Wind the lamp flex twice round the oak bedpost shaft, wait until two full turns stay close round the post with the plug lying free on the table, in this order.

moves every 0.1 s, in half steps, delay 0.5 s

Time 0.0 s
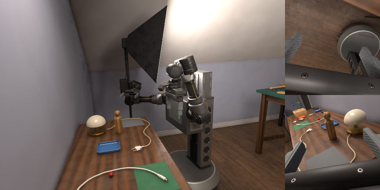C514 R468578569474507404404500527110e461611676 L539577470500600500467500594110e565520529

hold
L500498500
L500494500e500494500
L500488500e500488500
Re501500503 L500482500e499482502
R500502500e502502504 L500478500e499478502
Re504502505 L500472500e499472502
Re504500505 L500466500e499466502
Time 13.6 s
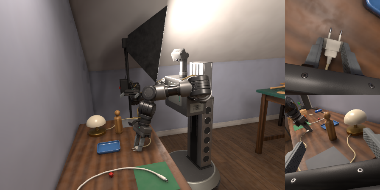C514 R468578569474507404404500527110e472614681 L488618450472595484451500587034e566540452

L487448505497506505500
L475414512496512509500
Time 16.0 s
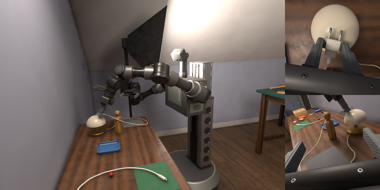C514 R468578569474507404404500526110e472614681 L431587505454589499510506599034e525527495

L591544565505510513500e520508463
L606532543506508509500e532498456
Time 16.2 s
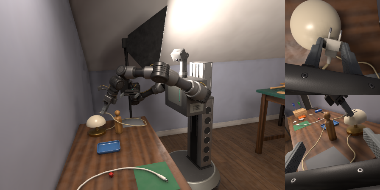C514 R467578569474507404404500526110e472614681 L433589516451587499514509599034e525526496

L616518521507506507500e543490454
L620502495507502505500
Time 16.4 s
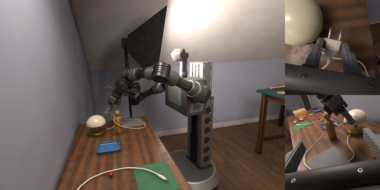C514 R468578569474507404404500526110e472614681 L438594526446584501518510598034e526526494

L620490473506502502500
L610476452506500499500
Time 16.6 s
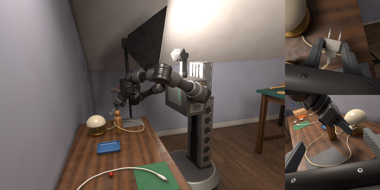C514 R467578569474507404404500526110e472614681 L445599533442581504520510597034e527528490

L602472436506500499500
L588468420507498497500
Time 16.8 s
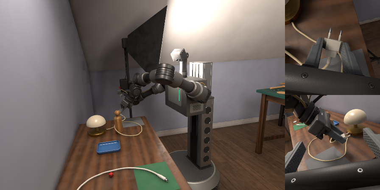C514 R467578569474507404404500526110e472614681 L455601537439579507523509597034e530527486

L579470406507496497500e628514415
L566472395508490496500e628524425
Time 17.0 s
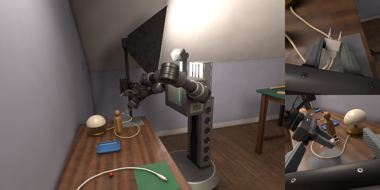C514 R467578569474507404404500526110e472614681 L467601536438578509523507597034e535526481

L554476389507486493500e624530435
L542480381507480493500
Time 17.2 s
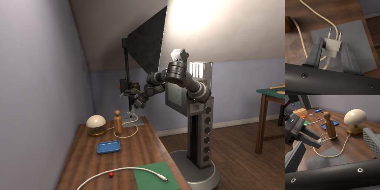C514 R468578569474507404404500526110e472614681 L477599532438577511523506597034e543525474

L533484377507474493500
L531490373507466493500
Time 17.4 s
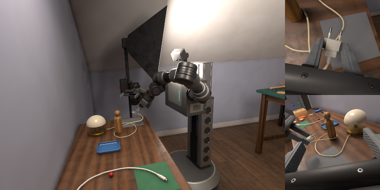C514 R468578569474507404404500526110e472614681 L485596524438577512523503597034e554525466

L529492372507460493500
L526494373507458493500e555522487
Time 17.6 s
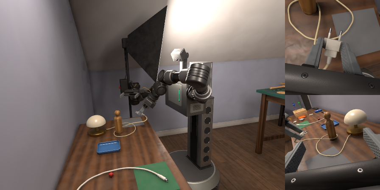C514 R468578569474507404404500526110e472614681 L492593514438577512520500598034e566527458

L522496372506458492500
L516498370506460492500
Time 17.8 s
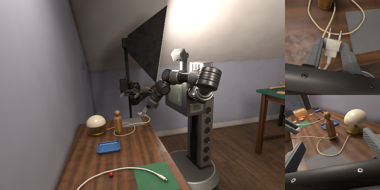C514 R468578569474507404404500526110e472614681 L495591503439578510513497599034e577531453

L515500372506464492500
L516502370507470493500
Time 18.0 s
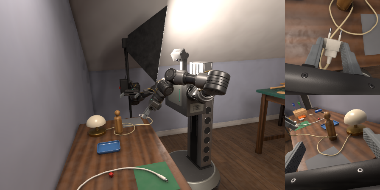C514 R468578569474507404404500526110e472614681 L498590490440580506502494600034e586536449

L517502371506474495500e522516496
L518504374503478495500
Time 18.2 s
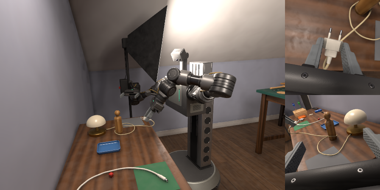C514 R468578569474507404404500526110e472614681 L500590478441581500488491599034e591539447

L516502373503480495500
L515504372503482495500
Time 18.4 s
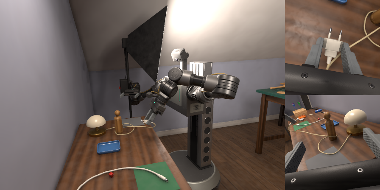C514 R468578569474507404404500527110e472614681 L502590466444582494475490596034e595541446

L511506374503482495500
L506506374502482497500e473486504
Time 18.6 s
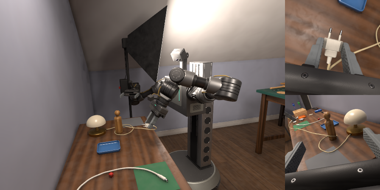C514 R467578569474507404404500527110e472614681 L503590454446584492466487593034e597543445

L499506374502482497500
L495506373501482498500
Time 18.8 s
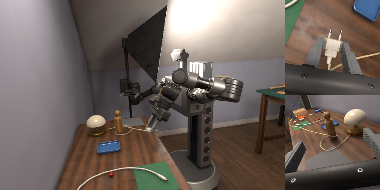C514 R468578569474507404404500527110e472614681 L505590442448585489459486590034e599545445

L490508377501482498500
L488510386501484498500
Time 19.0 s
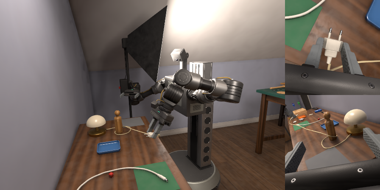C514 R468578569474507404404500527110e472614681 L506591430450586488454485587034e599546445

L488510400501486498500
L489508420501488498500
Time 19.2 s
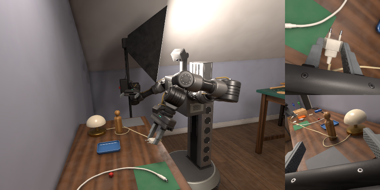C514 R468578569473507404404500527110e472614681 L507592418452587487449484584034e597545445

L493506439500490500500
L496502463
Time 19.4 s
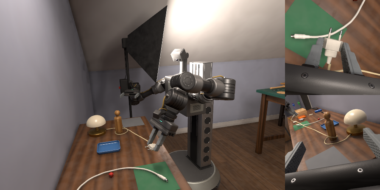C514 R468578569473507404404500527110e472614681 L506593406453587485444483581034e592543446

L500500483496498499500
hold
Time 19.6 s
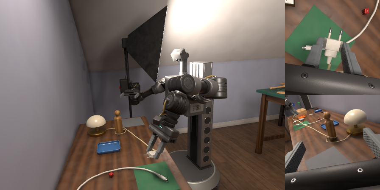C514 R468578569473507404404500527110e472614681 L505594395454588484439482578034e584542447

hold
hold
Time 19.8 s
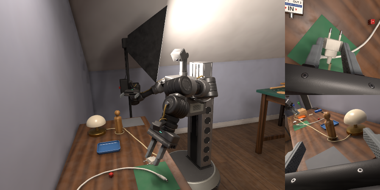C514 R468578569473507404404500527110e472614681 L504595388455588484436482575034e573542449

hold
hold
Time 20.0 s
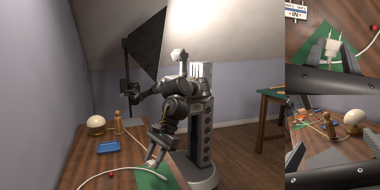C514 R467578569473507404404500527110e472614681 L503595385455588483435482574034e566543451

hold
hold
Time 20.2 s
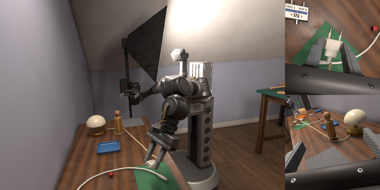C514 R468578569474507404404500527110e472614681 L504595385456588481435483574034e566543451

hold
L482498516498504499500
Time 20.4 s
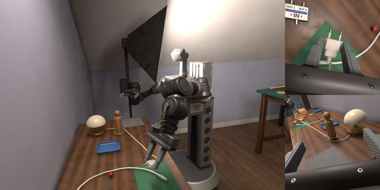C514 R467578569474507404404500527110e472614681 L503595385456588481435483574034e566543451

L460496538497506498500
L438494559495508497500
L426492573495510497500e493484507
L418492582495512497500e479484513
L416496588497512498500e468486515
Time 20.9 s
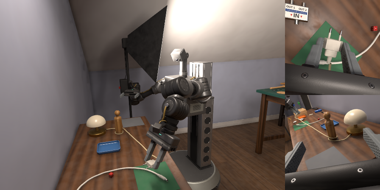C514 R468578569474507404404500527110e472614681 L503595385456588481435483574034e566543451

L416498591497510498500e466490518
L420500593497510498500e462490520
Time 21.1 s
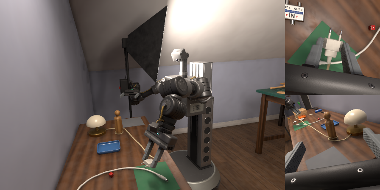C514 R468578569474507404404500526110e472614681 L500595388456588481436484575034e566542451

L422498597497512498500e460490523
L424498601497512498500e456490526
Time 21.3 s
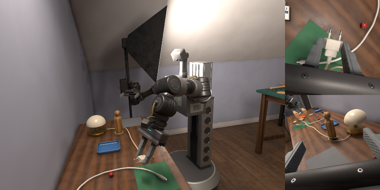C514 R468578569474507404404500526110e472614681 L493594394457588481438486577034e566541452

L427500600497512498500e454490529
L429500601497514498500
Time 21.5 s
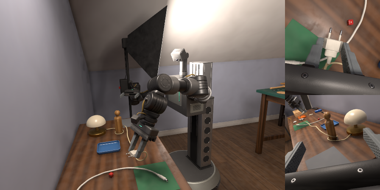C514 R468578569474507404404500526110e472614681 L485594402457588482441488580034e563540453

L427500600495516497500
L422498600495520497500
